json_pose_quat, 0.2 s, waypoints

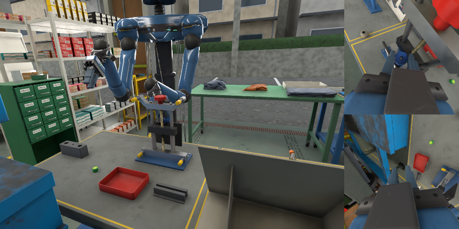R 621 -264 1122, 73 -6 -68, -68 6 -73, 22. L 569 57 934, 69 38 -62, 51 -86 4, 34. Base. Camera 1414 147 1231, -95 -6 -31, -5 100 -4
{"right": {"position": [0.621, -0.264, 1.122], "rotation": [0.270, -0.621, 0.676, -0.291], "gripper": 0.022}, "left": {"position": [0.569, 0.057, 0.934], "rotation": [0.097, -0.865, -0.245, -0.426], "gripper": 0.034}, "base": [0.000, 0.000, 0.000]}

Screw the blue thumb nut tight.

{"right": {"position": [0.621, -0.263, 1.122]}, "left": {"position": [0.569, 0.059, 0.933], "rotation": [0.030, -0.894, -0.088, -0.438], "gripper": 0.025}}
